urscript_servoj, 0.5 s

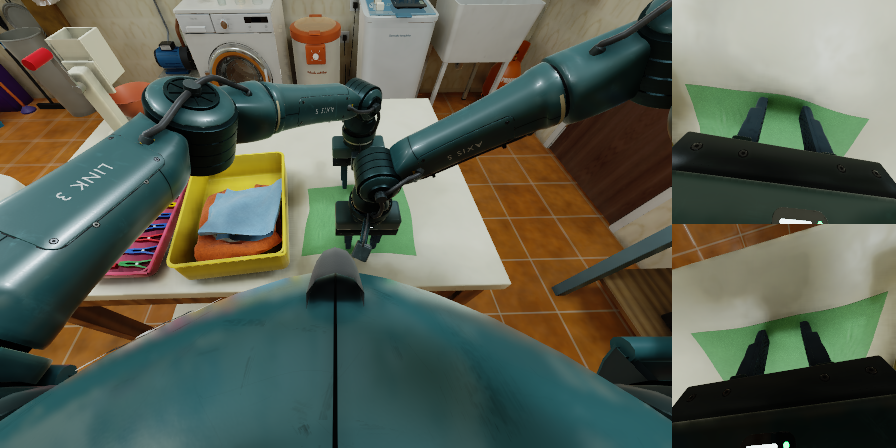R joints 104 18 -126 113 -94 55 -87, 373 -53 901, 7 2 -100, -2 100 2, 42. L joints 86 -10 -112 40 -74 75 49, 548 -49 901, -4 -1 -100, 2 -100 1, 42. Torso joints 441. Base. Head 0 55. Camera 101 0 1358, 57 0 -82, 0 -100 0
servoj([1.8101, 0.3055, -2.1964, 1.9740, -1.6457, 0.9575, -1.5243]) # right
rq_move(159) # right
servoj([1.5047, -0.1731, -1.9508, 0.7019, -1.2903, 1.3045, 0.8620]) # left
rq_move(157) # left
set_torso([0.441])
set_base([0.000, 0.000, 0.0000])
set_head([-0.0018, 0.9596])

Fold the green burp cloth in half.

servoj([1.8020, 0.3030, -2.2011, 1.9673, -1.6547, 0.9526, -1.5232]) # right
servoj([1.4970, -0.1770, -1.9527, 0.6899, -1.2923, 1.3008, 0.8551]) # left
set_base([0.000, 0.000, -0.0001])
set_head([-0.0029, 0.9591])
